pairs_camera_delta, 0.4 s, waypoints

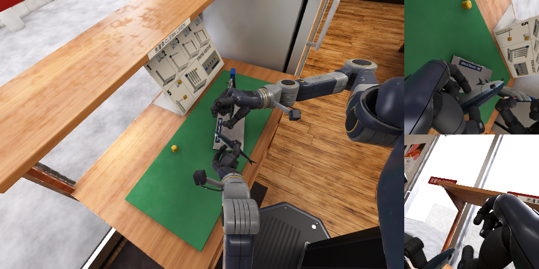R 42 -36 550, -74 63 22, -58 -44 -69, 22, tips 17 21 106, 16 73 108, 6 43 74, -10 40 66, -21 39 60. L 85 24 580, 36 -80 48, 47 -29 -84, 13, tips 17 -28 107, 17 -66 108, 7 -45 63, -10 -43 56, -22 -42 51. Base. Camera 695, -10 -56 -83

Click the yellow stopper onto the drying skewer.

R: position x=-45 y=-7 z=+35 rotation rx=-8.0 ry=+22.6 rz=+4.7 grip=+1 thumb thumb_x=+0 thumb_y=+0 thumb_z=+1 index index_x=+0 index_y=+0 index_z=+0 middle middle_x=+0 middle_y=+0 middle_z=+0 ring ring_x=+0 ring_y=+0 ring_z=+0 little little_x=+0 little_y=+0 little_z=+0 | L: position x=+3 y=-5 z=+19 rotation rx=+0.4 ry=-19.1 rz=+2.7 grip=-13 thumb thumb_x=+0 thumb_y=-6 thumb_z=-3 index index_x=+1 index_y=+6 index_z=-3 middle middle_x=+0 middle_y=+0 middle_z=+1 ring ring_x=+0 ring_y=+1 ring_z=+0 little little_x=+0 little_y=+0 little_z=+0 | base forward=+0 left=+0 turn_left=+0.0
